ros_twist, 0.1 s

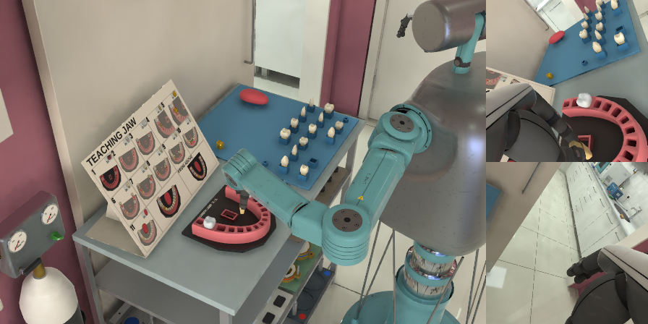R 400 -330 272, 0 0 -100, 98 -20 0, 96, tips 15 -12 123, 21 106 124, 4 106 125. L 318 468 127, 1 -1 -100, -82 58 -1, 1, tips 15 -34 125, 16 -56 126, 6 -44 66. Base. Camera -495 1203 1133, 58 -52 -63, -67 -75 1

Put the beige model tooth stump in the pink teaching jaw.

right_twist: {linear: {x: 0.000, y: 0.000, z: 0.000}, angular: {x: 0.00, y: 0.00, z: 0.00}}
right_gripper: {position: 0.096}
right_thumb: {thumb_x: 0.000, thumb_y: 0.000, thumb_z: 0.000}
right_index: {index_x: 0.000, index_y: 0.000, index_z: 0.000}
right_middle: {middle_x: 0.000, middle_y: 0.000, middle_z: 0.000}
left_twist: {linear: {x: -0.046, y: 0.060, z: -0.028}, angular: {x: -0.02, y: -0.02, z: -0.19}}
left_gripper: {position: 0.000}
left_thumb: {thumb_x: 0.000, thumb_y: 0.000, thumb_z: 0.000}
left_index: {index_x: 0.000, index_y: 0.000, index_z: 0.000}
left_middle: {middle_x: 0.000, middle_y: 0.000, middle_z: 0.000}
cmd_vel: {linear: {x: 0.000, y: 0.000}, angular: {z: 0.00}}
